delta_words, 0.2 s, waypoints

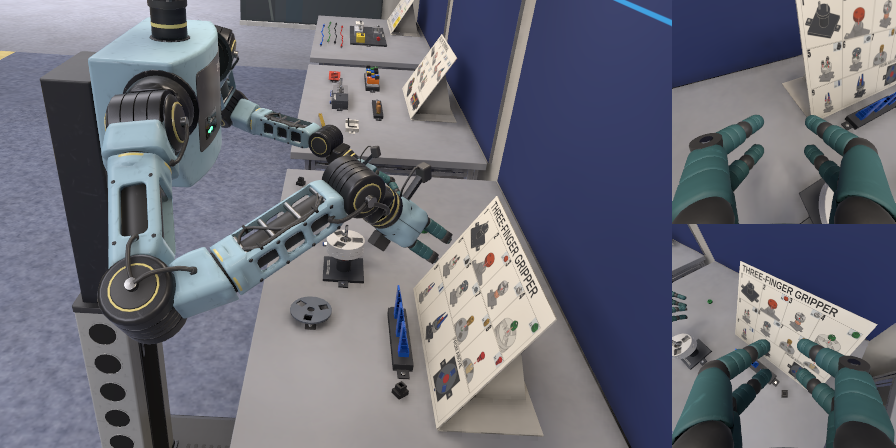R 180 498 821, 62 64 46, 60 0 -80, 27, tips 19 -22 131, 19 22 131, -19 21 131, -19 -22 131. L 170 674 1273, 74 55 -39, -47 0 -88, 42, tips 19 30 131, 19 -29 131, -19 -31 131, -19 31 131. Base. Camera 837, 3 50 87, 100 -6 0

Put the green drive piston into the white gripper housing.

R right 1 open 1t500500500i500500500m500500499r500500499 L right 50 down 20 away 60 tipaway 1 ccw 7 tipleft 2 close 4t500499500i500501500m500502500r500498500 B500500500
